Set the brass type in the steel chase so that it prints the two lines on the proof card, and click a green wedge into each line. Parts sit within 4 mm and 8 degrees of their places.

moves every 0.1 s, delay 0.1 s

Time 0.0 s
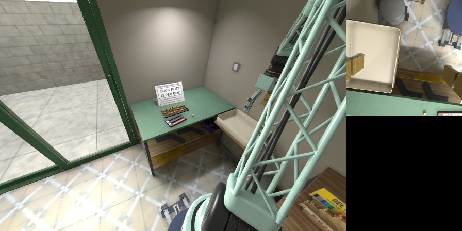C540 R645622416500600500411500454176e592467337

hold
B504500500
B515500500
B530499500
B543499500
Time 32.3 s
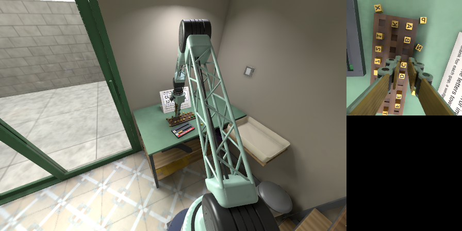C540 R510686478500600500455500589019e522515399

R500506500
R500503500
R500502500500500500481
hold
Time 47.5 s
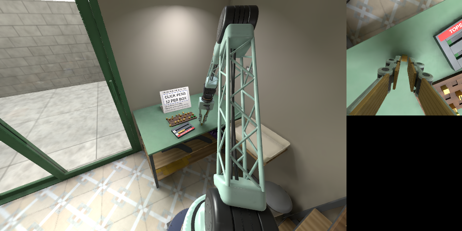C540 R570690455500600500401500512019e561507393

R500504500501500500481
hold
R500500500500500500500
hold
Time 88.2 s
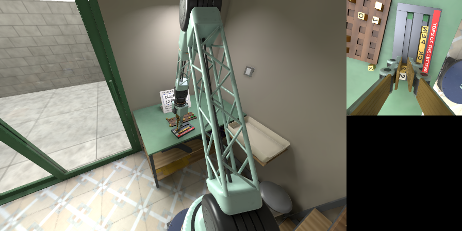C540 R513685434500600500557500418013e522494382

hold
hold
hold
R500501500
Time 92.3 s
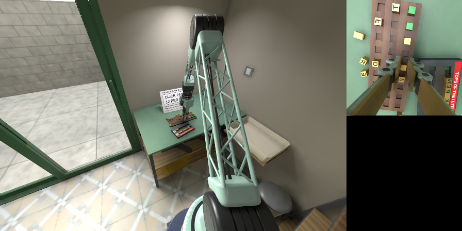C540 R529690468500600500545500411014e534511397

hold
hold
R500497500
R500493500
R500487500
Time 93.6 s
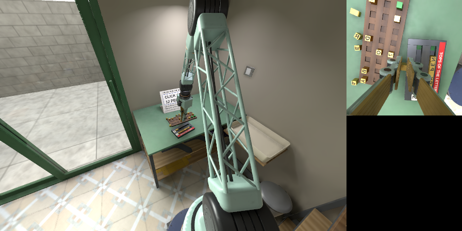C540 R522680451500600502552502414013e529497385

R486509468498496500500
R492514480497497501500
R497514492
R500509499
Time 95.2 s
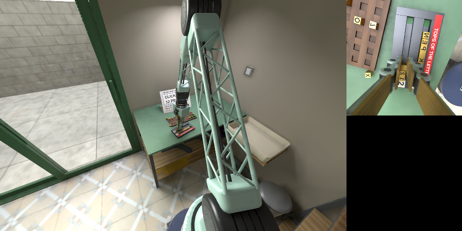C540 R515689436500600500558500418013e523498386

R498502499500500500510
R499500499500500500506
hold
hold
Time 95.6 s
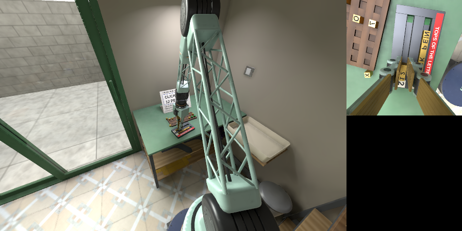C540 R515690436500600500558500418019e523498386

hold
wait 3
R500496500
R499491501500502500500
R494487507500508500500
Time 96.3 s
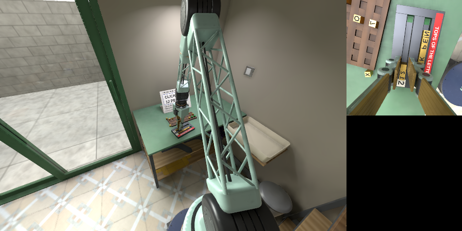C540 R515688436500600500557500417019e523497385

R488488514500516500500
R482492521500526499500
R478495526500534500500
R475498528500536500500
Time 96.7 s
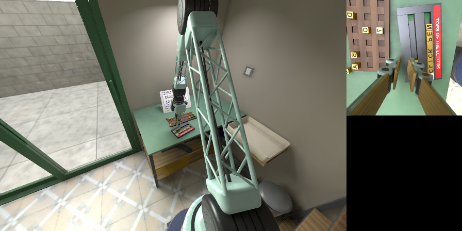C540 R509684443500600500529500404019e520497384

R476499529500536500500
R475501529501536500500
R476501529501536501500
R475501528501536501500
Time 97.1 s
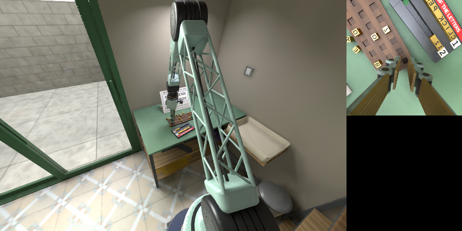C540 R498684455501600499473499404019e514503388

R475501528502536500500
R475502528502536500500
R480505524502530501500
R485507518501522501500
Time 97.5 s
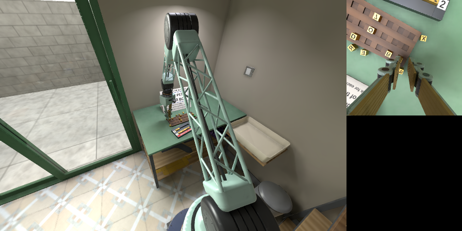C540 R486685469501600499424500435019e506512393

R491505510502513501500
hold
hold
hold
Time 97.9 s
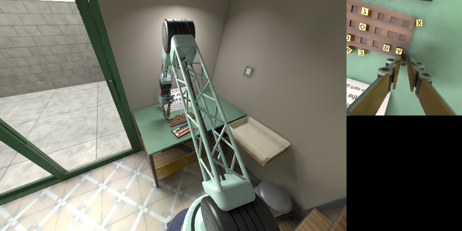C540 R484686471500600500417500445019e505515395

R500505500
R500510500500500500500
R500512500
R500510500
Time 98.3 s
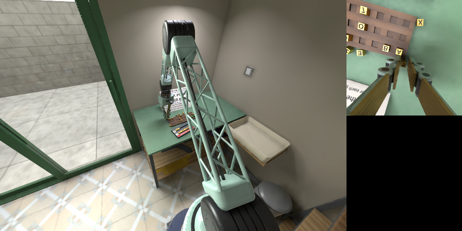C540 R484689471500600500417500445019e505516395

R500506500
R500504500500500500481
hold
hold
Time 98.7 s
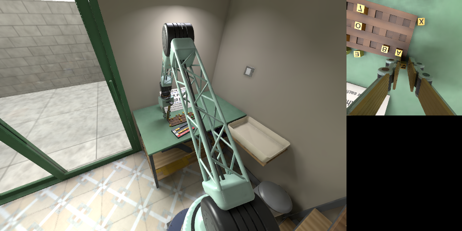C540 R484691471500600500417500445015e505518396

hold
R500499500
R500495500
R500490500
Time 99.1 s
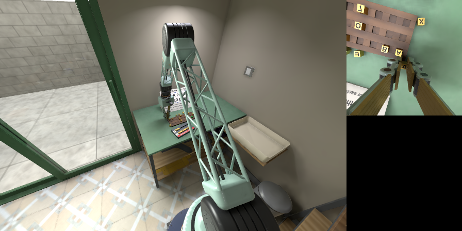C540 R484691471500600500417500445013e505518396

R500484500
R501480499500499500500
R507481494500492500500
R513485488499483500500
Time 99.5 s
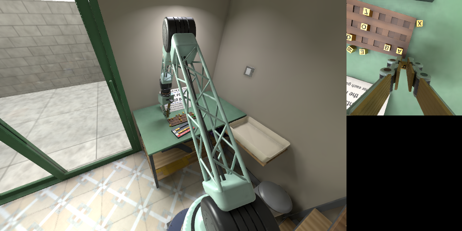C540 R484684471500600501418501443013e506513394

R520489481499474500500
R525493475499467500500
R527497473499464500500
R527499473499464499500
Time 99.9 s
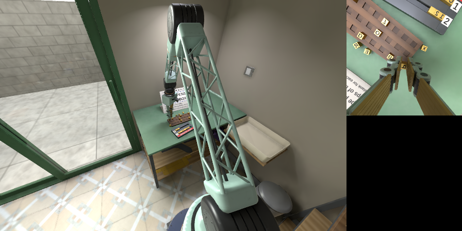C540 R494680462499600501450501413013e511505389

R527500473499464499500
R527500473499464499500
R527500474498464499500
R527501473498464499500
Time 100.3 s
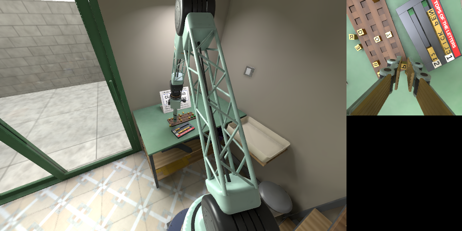C540 R507680449499600501511501401013e520496384

R527503474499464499500
R523506478499470499500
R516509483499478499500
R509511490499487499500
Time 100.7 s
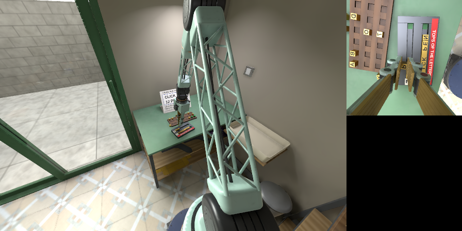C540 R517682439499600501554501416013e526494382

R503511497
R500508500
hold
R500499500500500499500
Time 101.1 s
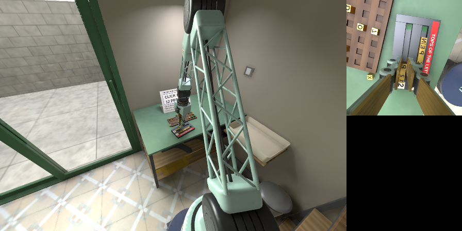C540 R518686438500600500557500418013e526496384

hold
hold
hold
R500502500
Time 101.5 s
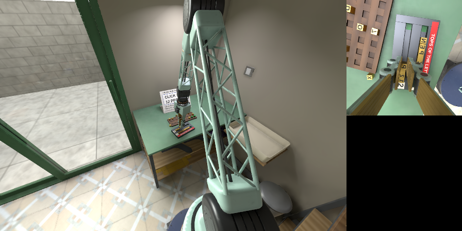C540 R518685438500600500557500418013e525496384

R500504500
R500505500
R500505500
R500505500
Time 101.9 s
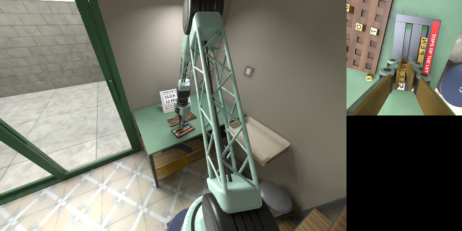C540 R518687438500600500557500418013e525497385

R500505500
R499504499
R499503499500500501510
R499502499500500500506
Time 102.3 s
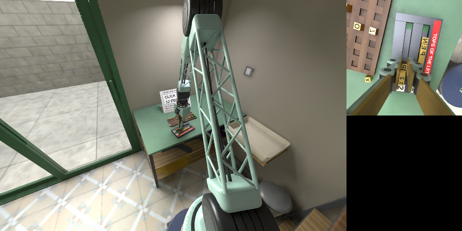C540 R518689438500600500557500418013e525499387

R500501500500500500500
hold
hold
hold
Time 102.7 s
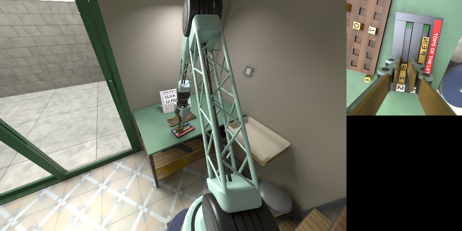C540 R518689438500600500557500418019e525499387

R500495500
R500490502
R498487511
R496489523500499500500
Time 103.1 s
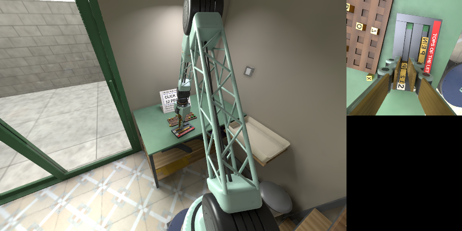C540 R518686439500600500557500418019e525497386

R494492538500497500500
R492497549500497500500
R490500556500497500500
R490501560501497500500
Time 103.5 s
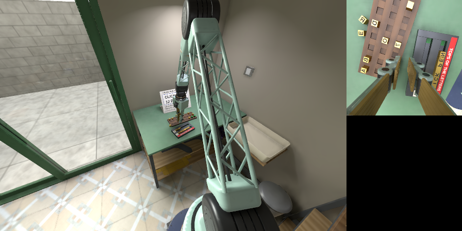C540 R515684456500600499560499420019e524501388

R491501558502497500500
R491503553502497500500
R493505541
R495508530503498501500
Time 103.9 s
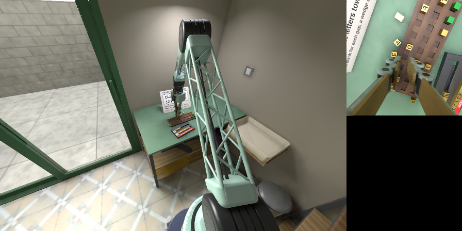C540 R510684482501600497564497423019e522518400

R498506516
hold
hold
hold
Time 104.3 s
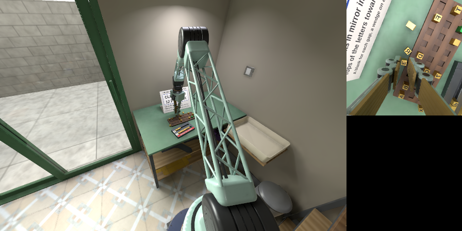C540 R510686486500600499565499424019e522521402

R500505500
R500510500501499500500
R500512500
R500510500
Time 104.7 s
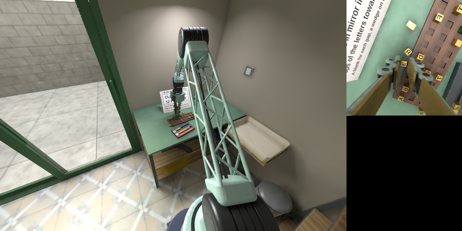C540 R510689486500600500566500425019e522521402

R500506500500500500500
R500504500500500500481
hold
hold
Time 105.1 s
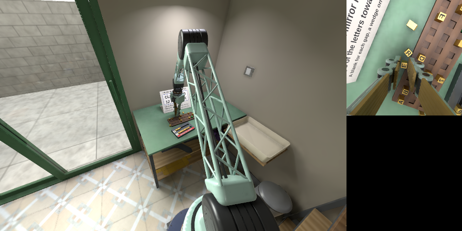C540 R510691486500600500566500425015e522523403

hold
hold
R500496499
R500490499
